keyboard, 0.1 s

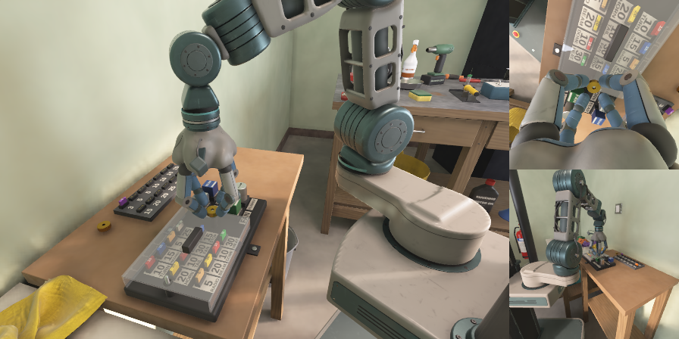R -89 308 409, 0 100 0, -77 0 64, 31, tips 0 -25 157, 25 0 158, 0 25 158, -25 0 158. Base. Camera 387, -1 50 87, 100 2 0

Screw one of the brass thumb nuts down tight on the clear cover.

> w1 q11
